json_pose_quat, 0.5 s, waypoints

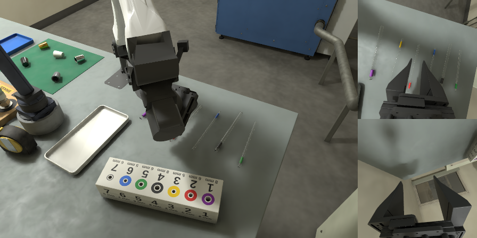R 295 -297 108, 69 7 -72, 6 99 15, 75. L 335 194 57, 7 50 -86, 100 -1 7, 26. Camera 548 -215 474, -36 59 -72, 87 50 -2
{"right": {"position": [0.295, -0.297, 0.108], "rotation": [0.372, 0.057, 0.925, 0.059], "gripper": 0.075}, "left": {"position": [0.335, 0.194, 0.057], "rotation": [0.156, -0.680, -0.685, -0.209], "gripper": 0.026}}

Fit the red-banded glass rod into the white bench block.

{"left": {"position": [0.335, 0.188, 0.014], "rotation": [0.184, -0.703, -0.658, -0.198]}}
